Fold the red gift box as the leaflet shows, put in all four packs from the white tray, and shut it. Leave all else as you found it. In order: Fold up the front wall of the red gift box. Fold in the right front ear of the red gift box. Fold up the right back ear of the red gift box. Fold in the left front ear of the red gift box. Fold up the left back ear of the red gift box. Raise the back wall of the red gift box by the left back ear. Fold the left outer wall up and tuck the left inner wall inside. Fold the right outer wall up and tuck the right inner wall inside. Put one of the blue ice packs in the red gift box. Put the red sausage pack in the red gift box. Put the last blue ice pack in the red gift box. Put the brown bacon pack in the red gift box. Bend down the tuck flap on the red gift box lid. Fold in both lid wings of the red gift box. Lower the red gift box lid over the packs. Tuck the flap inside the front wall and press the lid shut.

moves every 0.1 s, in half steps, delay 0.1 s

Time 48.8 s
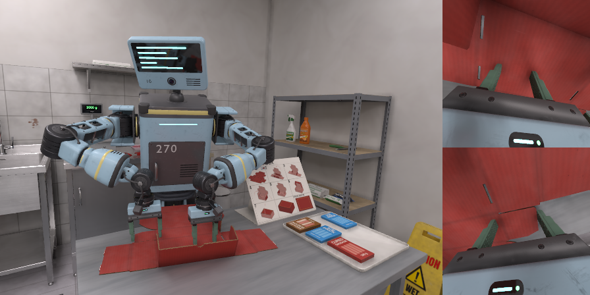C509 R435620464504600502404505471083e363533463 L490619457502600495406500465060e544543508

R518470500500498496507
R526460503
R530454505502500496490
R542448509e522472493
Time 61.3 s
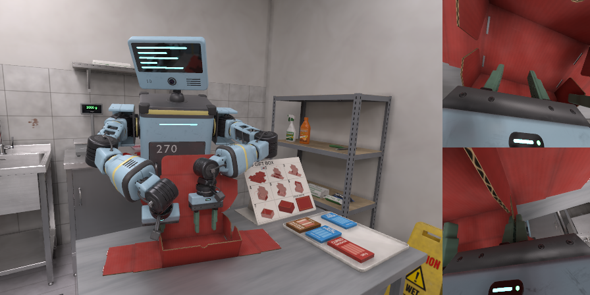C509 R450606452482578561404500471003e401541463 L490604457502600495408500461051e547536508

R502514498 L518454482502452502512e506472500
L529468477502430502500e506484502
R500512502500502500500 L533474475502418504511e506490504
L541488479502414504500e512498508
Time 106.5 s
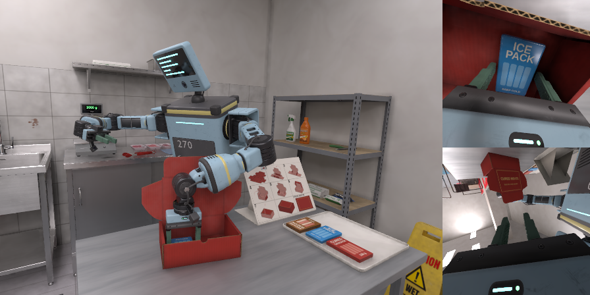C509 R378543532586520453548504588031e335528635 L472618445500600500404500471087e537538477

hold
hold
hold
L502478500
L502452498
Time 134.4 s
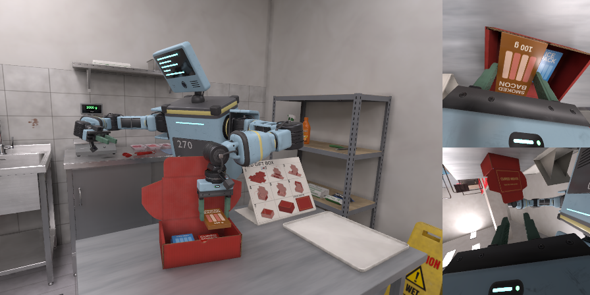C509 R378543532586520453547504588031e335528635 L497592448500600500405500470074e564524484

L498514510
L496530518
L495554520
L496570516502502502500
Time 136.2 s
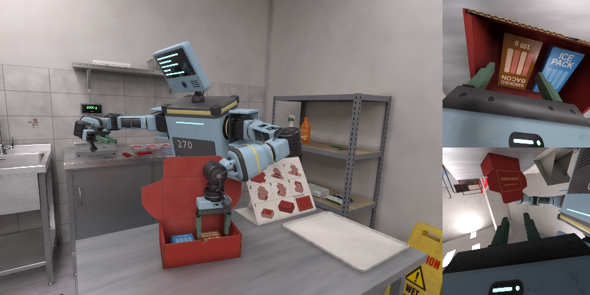C509 R378543532586520453547504588031e335528635 L496606452500600499404500471087e563529483

L499396450502500500518e488458494
L498414424
L498440410500500500505
L498458420
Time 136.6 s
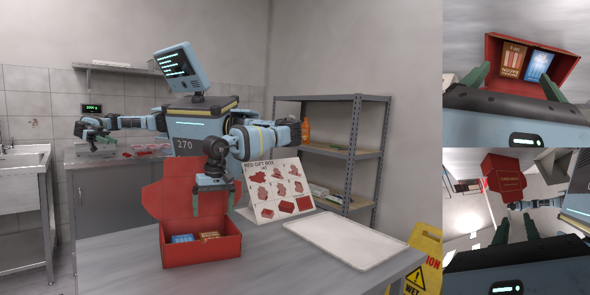C509 R378543532586520453547504588031e335529635 L496584442500600500404500471105e561522482

L497474446
L499486472
hold
hold
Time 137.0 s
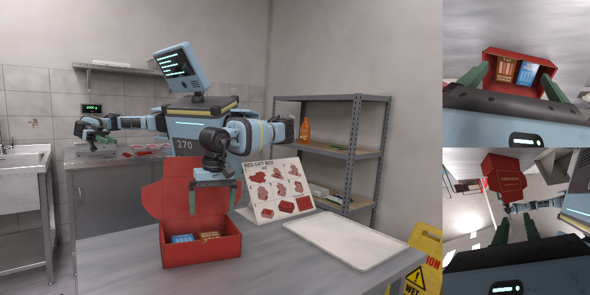C509 R378543532586520453548504588031e335528635 L496577429500600500404500471110e554520480

hold
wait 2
L500502498
hold
hold
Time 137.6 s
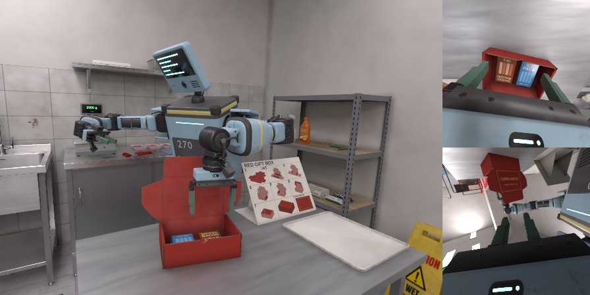C509 R378543532586520453547504588031e335528635 L496577429500600500404500471110e554520480

hold
B501499503
B503497511
B506494522
B510490533
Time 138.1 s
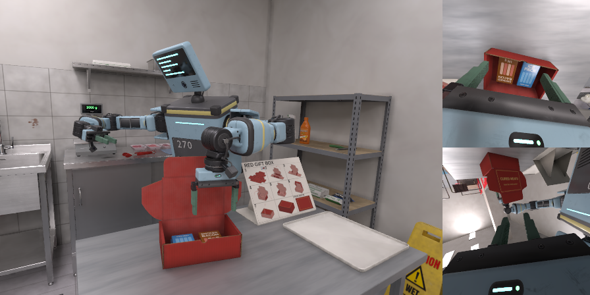C509 R378543530587520455546504589031e334528633 L499577429500600500405500469110e555520480

B514487544
B517485554
B520483563
B522481569
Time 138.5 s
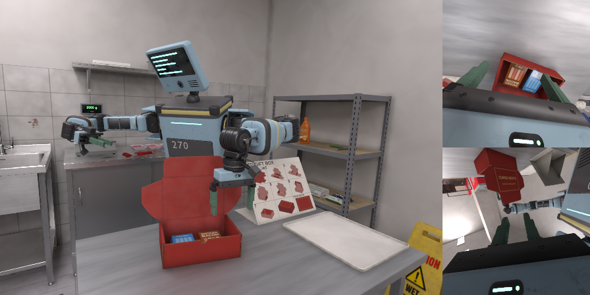C509 R380543514592520467533504594031e323528612 L514577431500600499410500456110e561520489

B523480574
B524479578
B524479579
B525479579
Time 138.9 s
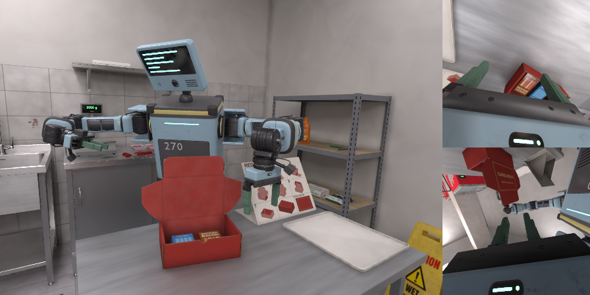C509 R389543490597520489511504599031e312529574 L537577438500600499422500437110e571520505

B524479576
L500500498502500500500 B523480572
L500500500 B521482567
B518484560
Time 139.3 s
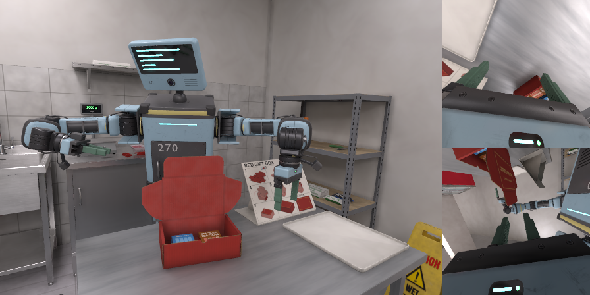C509 R403543467597520511488504599031e308529532 L559577451500600500438500421110e576520523

B515486551
B513488542
B510491531
B506495519
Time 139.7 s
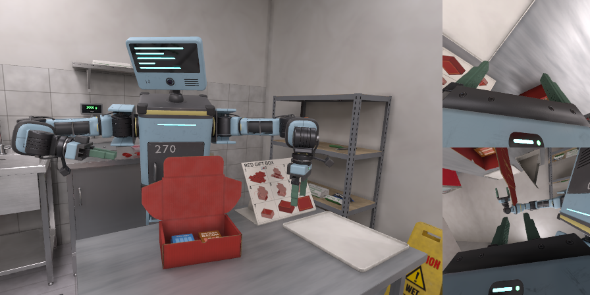C509 R414543455595520525474504596031e312529503 L571577461500600500451500413110e578520536

B502498508
hold
hold
hold
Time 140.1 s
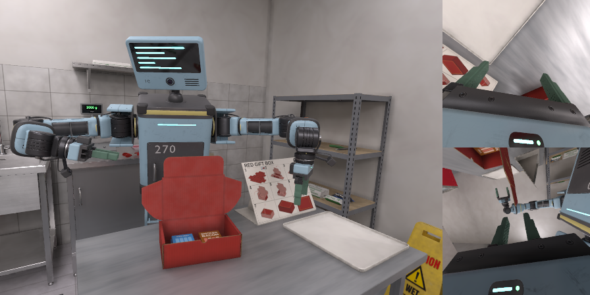C509 R416543454594520527472504596031e313529496 L573578463500600500453500412110e578520539

hold
hold
hold
hold
hold
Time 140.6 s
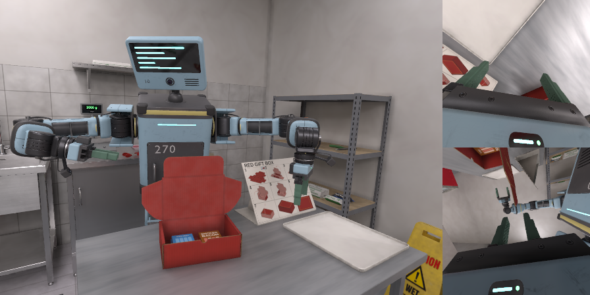C509 R416543453594520527472504596031e313528496 L573578463500600500453500412110e578520539

L500502496498500500500
L502504492496500498500
L506506488492500496500
L506506484488500496500
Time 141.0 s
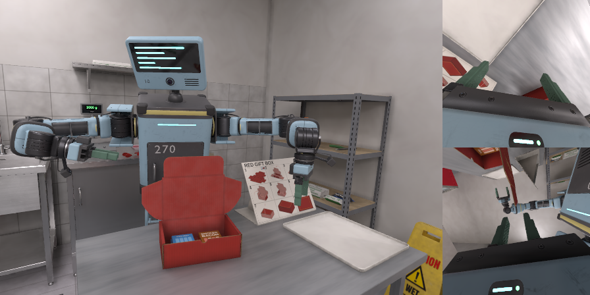C509 R416543453594520527472504596031e313528496 L573578462501600498453499412110e578520539

L509508480484500494500
L509508472482502492500e502498504
L509508468478504491500e504496508
L509506464474504491500e506498512
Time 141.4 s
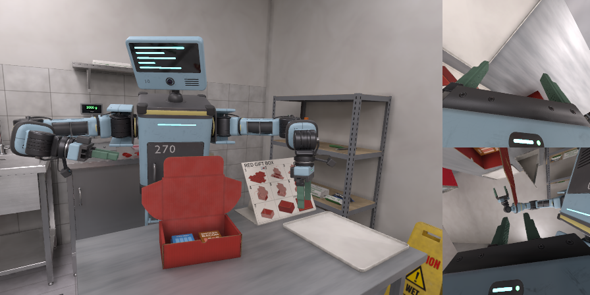C509 R416543453594520527472504596031e313528496 L575580457506599486451491413110e579521540

L507506462472504491500e506502510
L505502458470506491500e504500508
L501500454466510491500e506502512
L495496454464512493500e506502512
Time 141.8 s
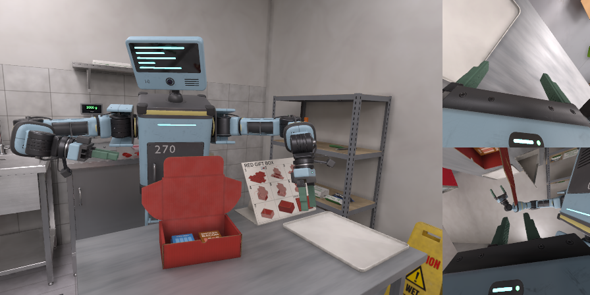C509 R416543453594520527472504596031e313529496 L576580448511593465447476419110e580521542

L489494456464514493500e506506512
L483486456460516493500e508506518
L473486459460520495500e508506516
L467480463460524497500e508504516
